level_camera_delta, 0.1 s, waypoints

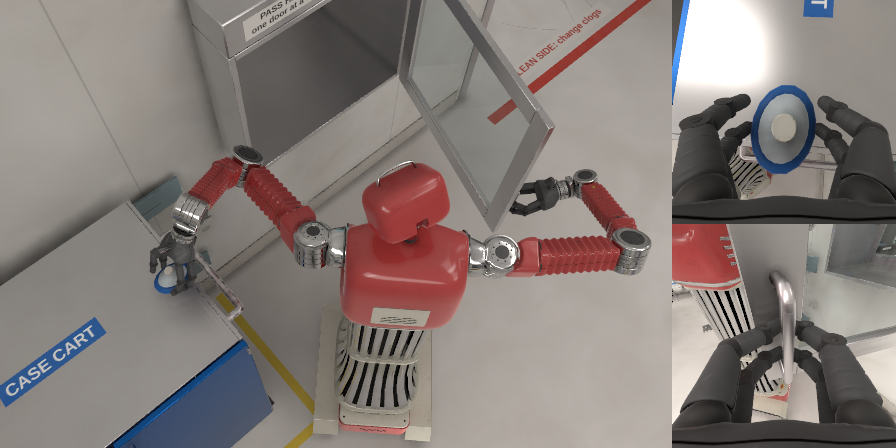R 567 1745 948, -96 25 -15, -15 0 99, 0, tips 18 -7 146, 18 5 146, -18 7 146, -18 -5 146. L -424 1592 630, -36 83 -43, -70 6 71, 74, tips 18 45 147, 18 -45 146, -18 -45 147, -18 45 147. Camera 2797, 1 89 45, 100 -1 0

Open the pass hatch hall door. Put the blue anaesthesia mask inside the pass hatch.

R500500500500499500500t500516491i500477486m500477487r500523486 L501498504500500500501t500500500i500500500m500507500r500493500
